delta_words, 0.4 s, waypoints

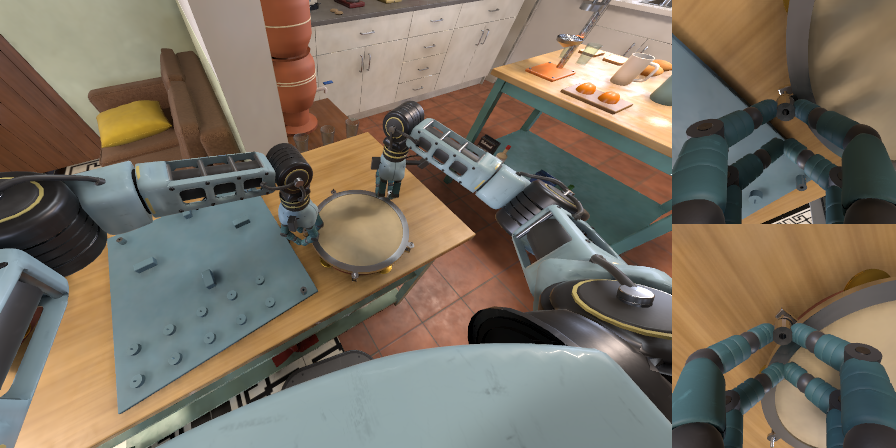R 143 487 459, -1 100 0, -2 0 -100, 9, tips 19 -14 130, 19 12 130, -19 6 128, -19 -5 129. L -83 487 308, 0 100 0, 99 0 -17, 9, tips 19 14 131, 19 -12 130, -19 -6 128, -19 6 128. Base. Head -18 54. Camera 552, 0 82 58, 100 0 0

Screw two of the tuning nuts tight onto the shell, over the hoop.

R right 9 down 1 away 16 cw 59 close 9t500510496i499482492m500488494r500512494 L left 13 away 11 cw 58 close 9t500490497i500513494m500507496r500493496 B500500500
